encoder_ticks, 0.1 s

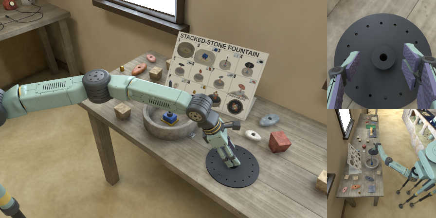R joints 30 94 93 45 97 59 -21, 720 -660 59, 30 -46 -84, -84 -55 0, 66. Torso joints 618. Base. Camera 123 -852 785, 57 49 -66, 65 -76 0
2386,3113,3102,2565,3152,2723,1805,66,618,0,0,2048

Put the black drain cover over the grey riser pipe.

2411,3100,3114,2533,3167,2712,1778,66,618,0,0,2048
